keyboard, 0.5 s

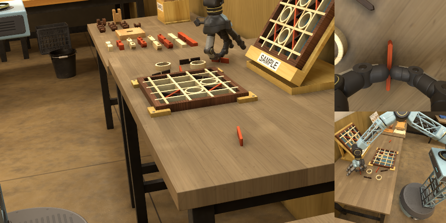R 165 487 1952, 6 100 7, 67 -9 73, 0, tips 0 -14 158, 30 120 161, 0 9 160, -30 120 161. Camera 508, -3 34 94, 100 9 0

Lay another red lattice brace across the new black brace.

> a12 r47 s39 index 0 -9 6 middle 0 1 1 ring 0 -9 6
